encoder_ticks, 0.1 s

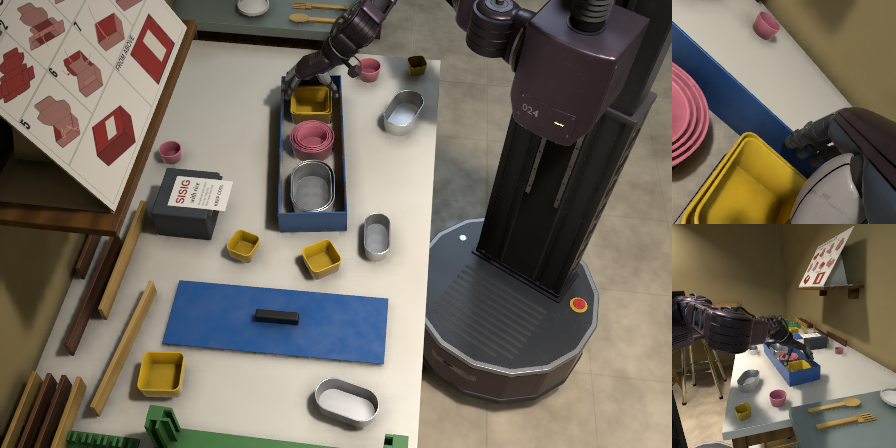R joints 94 127 -109 135 39 -65 71, 235 -489 64, 1 -4 -100, 63 -78 4, 81, tips 12 -16 100, 18 91 103, 3 91 104, -11 91 101, -23 84 87. Torso joints 595. Base. Camera 1166 309 1196, -48 -37 -79, -62 79 0
3122,3498,811,3582,2496,1306,2858,81,12,-16,100,18,91,103,3,91,104,-11,91,101,-23,84,87,595,0,0,2048

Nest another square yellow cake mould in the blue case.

3122,3498,811,3582,2496,1306,2858,81,13,-14,101,18,94,101,3,95,103,-11,94,100,-23,91,83,595,0,0,2048
